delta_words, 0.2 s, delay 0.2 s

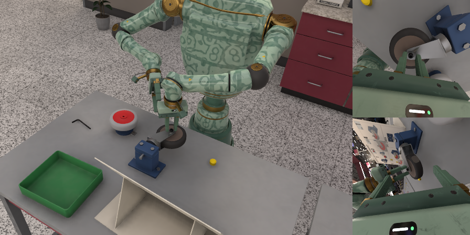R -35 812 1069, 16 48 -86, -9 88 47, 110. L 27 838 950, 0 100 0, -98 0 -20, 22. Base. Camera 966, 4 64 77, 100 -6 0

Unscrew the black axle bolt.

R right 0 L down 1 cw 50 B500500500
